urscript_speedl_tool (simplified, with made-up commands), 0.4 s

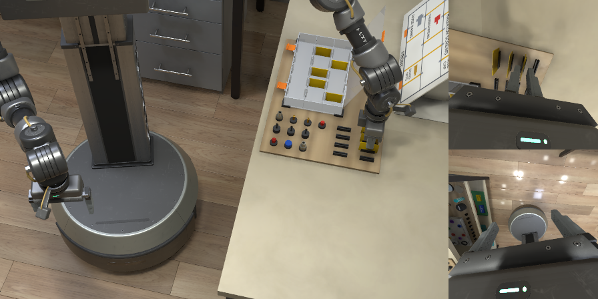R -375 1398 795, 0 100 0, -100 0 -8, 110. L 414 1497 1072, 5 100 -1, -22 0 -97, 15. Base. Camera 1554, 0 82 57, 100 -1 0

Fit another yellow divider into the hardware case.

right: speedl(in_tool([0.000, 0.000, 0.000, 0.00, 0.00, 0.00]), a=5)
right: rq_move(0)
left: speedl(in_tool([-0.002, 0.001, 0.034, 0.02, 0.01, 0.00]), a=5)
left: rq_move(221)
set_base([0.000, 0.000, 0.000])
